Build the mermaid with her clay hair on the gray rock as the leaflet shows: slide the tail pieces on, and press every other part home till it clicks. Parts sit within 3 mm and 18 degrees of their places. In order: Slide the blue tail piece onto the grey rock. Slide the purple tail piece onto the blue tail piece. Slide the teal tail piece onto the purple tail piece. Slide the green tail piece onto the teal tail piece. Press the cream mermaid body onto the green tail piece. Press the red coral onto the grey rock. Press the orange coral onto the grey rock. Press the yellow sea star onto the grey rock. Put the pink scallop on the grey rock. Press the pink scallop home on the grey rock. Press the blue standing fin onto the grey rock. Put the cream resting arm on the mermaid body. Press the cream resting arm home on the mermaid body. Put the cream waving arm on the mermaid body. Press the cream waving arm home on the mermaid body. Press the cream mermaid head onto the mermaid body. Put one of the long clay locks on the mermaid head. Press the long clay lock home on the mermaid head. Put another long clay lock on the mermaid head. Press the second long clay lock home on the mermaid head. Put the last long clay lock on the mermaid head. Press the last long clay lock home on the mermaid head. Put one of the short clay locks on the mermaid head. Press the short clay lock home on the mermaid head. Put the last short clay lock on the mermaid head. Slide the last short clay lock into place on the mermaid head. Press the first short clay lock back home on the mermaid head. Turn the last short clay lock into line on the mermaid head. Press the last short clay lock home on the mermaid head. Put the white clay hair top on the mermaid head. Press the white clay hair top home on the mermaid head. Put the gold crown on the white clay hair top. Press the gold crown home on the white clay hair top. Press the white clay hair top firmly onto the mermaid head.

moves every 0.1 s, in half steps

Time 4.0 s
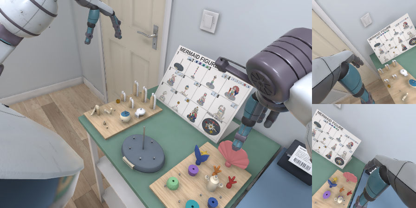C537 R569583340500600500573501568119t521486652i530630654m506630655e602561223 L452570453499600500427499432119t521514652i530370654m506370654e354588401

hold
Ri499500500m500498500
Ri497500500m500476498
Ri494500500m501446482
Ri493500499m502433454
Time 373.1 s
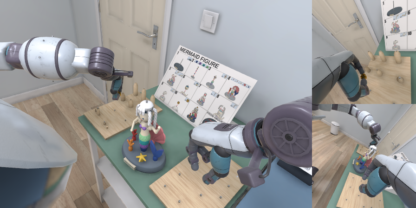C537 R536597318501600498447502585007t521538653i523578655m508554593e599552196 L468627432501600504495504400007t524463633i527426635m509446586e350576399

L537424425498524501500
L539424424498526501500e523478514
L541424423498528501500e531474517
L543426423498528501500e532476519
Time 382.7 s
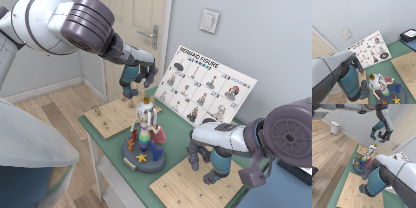C537 R536597318501600498447502585007t521538653i523578655m508554593e599552195 L494581375506600507439510421017t524468634i526416635m508446592e379557410

L414474537497540503500
L408478535497548503500
L407486531495554504500
L405494528496556506500
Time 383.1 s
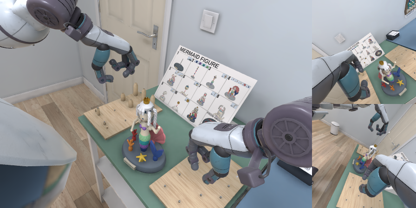C537 R536597318501600498447502585007t521538653i523578655m508554593e599552195 L476576382505600503417506445017t524468633i525416635m509446593e349567398

L404504526496556506500
L406514523498554505500
L407522523498548505500e418536426
L413528520498542505500e436534436
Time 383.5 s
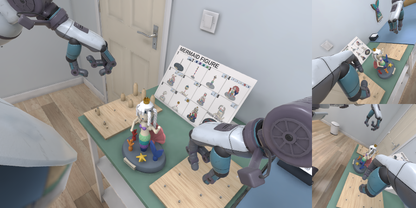C537 R536597318501600498447502585007t521538653i523578655m508554593e599552195 L456578387502600501402502480017t524468633i525416635m509446593e327575381

L425528519498532505500e448530446
L441524519497520503500
L458520514497510503500
L476512510499504503500
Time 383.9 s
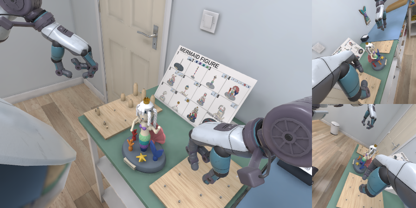C537 R536597318501600498447502585007t521538653i523578655m508554593e599552195 L443583391501600500400501496017t524468633i525416635m509446593e318580371

L488506507
L494504502
hold
hold
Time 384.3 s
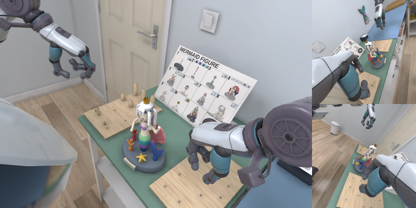C537 R536597318501600498447502585007t521538653i523578655m508554593e599551196 L441584391500600500400500497017t524468633i525416635m509446593e317580370

hold
hold
R494492507t500496500i500504500
R485484515499498503500t500493500i499507500
R472474527498496505500t500490500i499510500
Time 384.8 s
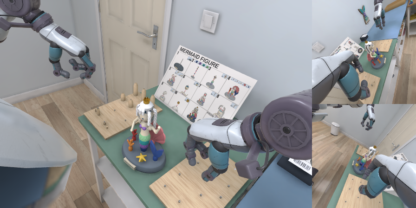C537 R534594320500600497446502584014t521534653i523582655m508554593e599551198 L441584391500600500400500497017t524468633i525416635m509446593e317580370

R462468538496494506500t500489500i498511500
R451460554495492509500t500488500i498511500e502470580
R443454566493490514500t500490500i499509500e498470601
R438452574492488517500e495476611
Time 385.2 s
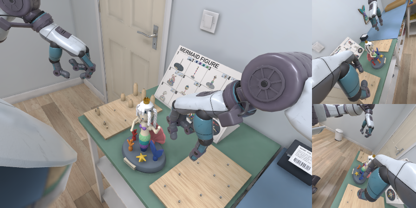C537 R523585331492599493441501581034t521521653i522595655m508554593e599545214 L441584391500600500400500497017t524468633i525416635m509446593e317580370

R437454577490486517500i500503500e492482617
R438458579490486517500e487492621
R440464583488486518500e481498623
R442478588488486518500e476508626
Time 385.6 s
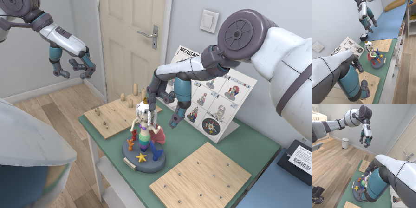C537 R510577348481597483433500574036t521519653i522597655m508554593e597543239 L441584391500600500400500497017t524468633i525416635m509446593e317580370

R444494592489486516500e470514626
R452516590491488515500e468526618
R464530583492490512500e471532600
R483540566493492509500e478536575
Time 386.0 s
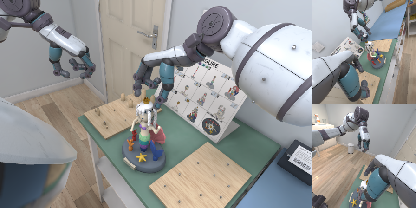C537 R500580366474593474427499568036t521519653i522597655m508554593e591547264 L441584392500600500400500497017t524468633i525416635m509446593e317580370

R496540547496494506500
R504530529
R504516515501500502500
R502506506
